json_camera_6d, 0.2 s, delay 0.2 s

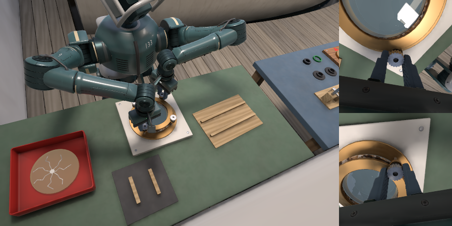R -101 54 799, -12 52 84, -85 39 -36, 27. L -32 -85 897, -11 52 85, -69 -65 31, 26. Base. Camera 1652, 11 -53 -84
{"right": {"position": [-0.101, 0.054, 0.799], "rotation": [0.520, 0.756, -0.398, -0.846, 0.391, -0.363], "gripper": 0.027}, "left": {"position": [-0.032, -0.085, 0.897], "rotation": [-0.712, 0.554, -0.433, -0.695, -0.647, 0.314], "gripper": 0.026}, "base": [0.000, 0.000, 0.000]}

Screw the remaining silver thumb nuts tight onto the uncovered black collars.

{"right": {"position": [-0.101, 0.055, 0.798], "rotation": [-0.421, 0.741, -0.524, -0.898, -0.421, 0.127], "gripper": 0.019}, "left": {"position": [-0.034, -0.083, 0.895], "rotation": [-0.969, -0.247, 0.017, 0.217, -0.814, 0.539], "gripper": 0.016}, "base": [0.000, 0.000, 0.000]}
